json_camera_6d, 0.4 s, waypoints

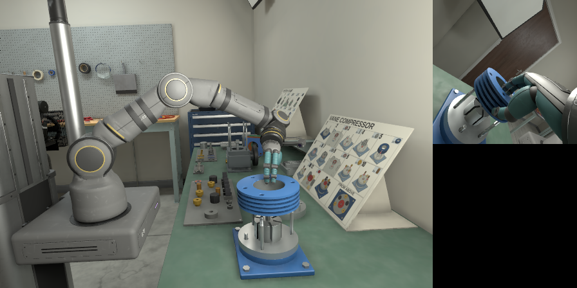R 133 88 609, -13 96 -25, -32 -28 -90, 31, tips 13 17 104, 20 60 106, 6 61 106. Base. Camera 368, -4 -98 -20
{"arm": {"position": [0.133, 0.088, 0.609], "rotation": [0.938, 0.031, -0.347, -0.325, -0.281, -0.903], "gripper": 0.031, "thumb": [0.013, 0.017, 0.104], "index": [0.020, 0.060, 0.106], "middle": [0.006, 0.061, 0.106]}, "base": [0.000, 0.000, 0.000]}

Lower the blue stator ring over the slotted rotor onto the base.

{"arm": {"position": [0.133, 0.092, 0.610], "rotation": [0.939, 0.053, -0.339, -0.305, -0.325, -0.895], "gripper": 0.016, "thumb": [0.017, 0.049, 0.092], "index": [0.019, 0.045, 0.101], "middle": [0.004, 0.046, 0.099]}, "base": [0.000, 0.001, 0.000]}
